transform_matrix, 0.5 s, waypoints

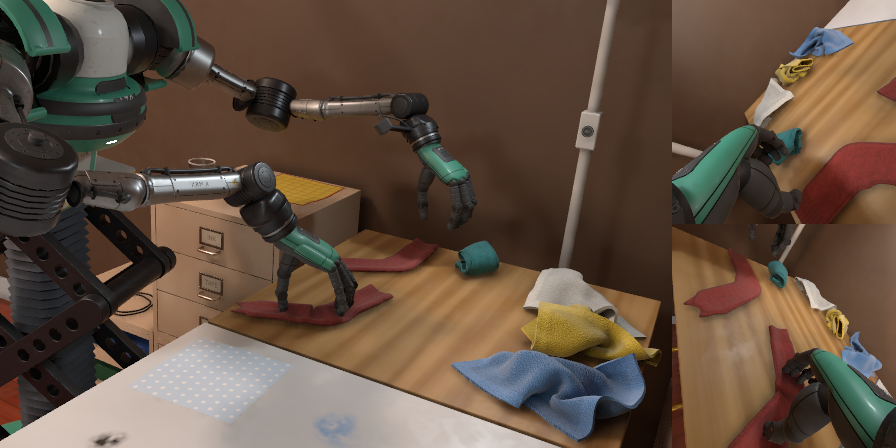R 489 -67 194, 0 -1 -100, 90 43 -1, 74, tips 15 5 125, 20 93 126, 4 95 125, -12 89 122, -28 91 108. L 645 246 260, 0 1 -100, -88 47 0, 50, tips 15 -14 124, 21 -79 126, 4 -80 125, -13 -80 122, -27 -82 109. Base. Camera 748 -1023 670, -22 92 -33, 97 25 7
right matrix: -0.431 0.902 -0.003 0.489 0.902 0.431 -0.008 -0.067 -0.005 -0.006 -1.000 0.194; gripper: 0.074; thumb: 0.015 0.005 0.125; index: 0.020 0.093 0.126; middle: 0.004 0.095 0.125; ring: -0.012 0.089 0.122; little: -0.028 0.091 0.108
left matrix: -0.471 -0.882 -0.001 0.645 -0.882 0.471 0.006 0.246 -0.005 0.003 -1.000 0.260; gripper: 0.050; thumb: 0.015 -0.014 0.124; index: 0.021 -0.079 0.126; middle: 0.004 -0.080 0.125; ring: -0.013 -0.080 0.122; little: -0.027 -0.082 0.109
base: 0.000 0.000 0.000

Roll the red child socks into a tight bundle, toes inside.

right matrix: -0.437 0.900 -0.006 0.481 0.900 0.436 -0.007 -0.064 -0.004 -0.009 -1.000 0.192; gripper: 0.089; thumb: 0.015 -0.006 0.125; index: 0.021 0.099 0.126; middle: 0.004 0.099 0.125; ring: -0.012 0.099 0.122; little: -0.028 0.099 0.106
left matrix: -0.479 -0.878 0.006 0.645 -0.878 0.479 0.003 0.246 -0.006 -0.004 -1.000 0.260; index: 0.021 -0.080 0.126; middle: 0.004 -0.079 0.125
base: 0.001 0.000 0.000
